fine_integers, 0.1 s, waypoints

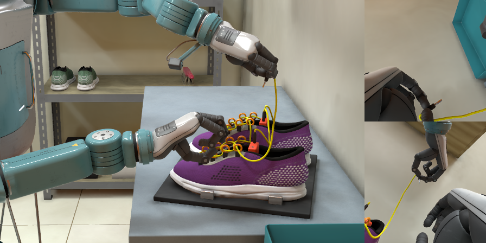R 645 -93 151, 77 39 -51, 52 7 85, 4, tips 17 33 107, 18 61 108, 6 43 74. L 725 -8 277, 65 41 -64, -67 70 -23, 0, tips 18 -37 106, 20 -53 108, 6 -45 63. Base. Camera 834 -1166 555, -23 92 -31, 97 24 1
64521,-9345,15050,14286,19264,12222,435,1734,3286,10670,1788,6149,10797,587,4292,7394,72486,-754,27739,-9554,20542,1376,0,1777,-3702,10606,2016,-5278,10818,648,-4470,6326,0,0,0

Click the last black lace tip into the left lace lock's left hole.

64541,-9314,15005,14348,19282,12119,520,1735,3297,10670,1801,6215,10876,573,4305,7344,72820,-845,25647,-8611,20115,1548,51,1892,-4776,10011,2114,-4310,10198,646,-4472,6316,-1,36,3
